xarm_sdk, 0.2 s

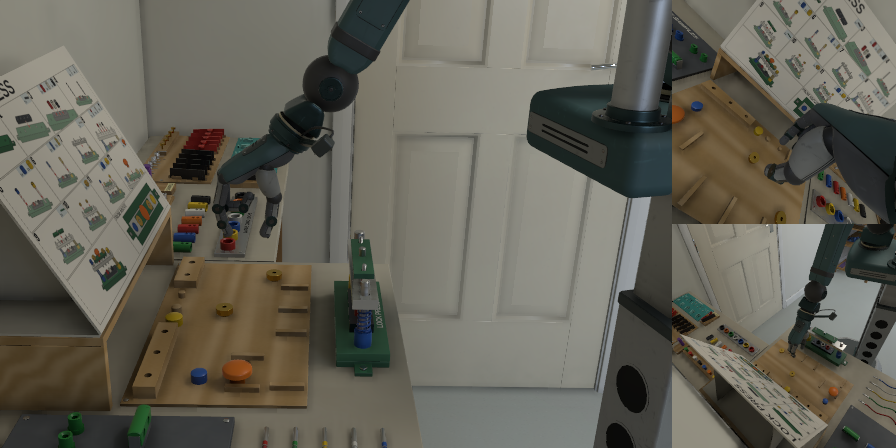R 201 585 142, 0 1 -100, 26 96 1, 23, tips 15 21 125, 15 73 126, 7 44 74. Base. Camera -808 759 558, 89 -27 -37, -28 -96 3
arm.set_servo_cartesian([201.3, 584.9, 142.0, 179.4, -0.1, 164.8])
arm.set_gripper_position(199)
arm.move_thumb(15.3, 20.6, 124.5)
arm.move_index(15.3, 72.5, 125.5)
arm.move_middle(6.6, 43.7, 74.2)
base.move(0.0, 0.0, 0.0)

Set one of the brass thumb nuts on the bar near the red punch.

arm.set_servo_cartesian([209.7, 604.6, 111.5, 179.5, -0.1, 164.8])
arm.set_gripper_position(166)
arm.move_thumb(15.2, 22.8, 124.0)
arm.move_index(15.3, 71.0, 125.5)
arm.move_middle(6.6, 43.8, 74.3)
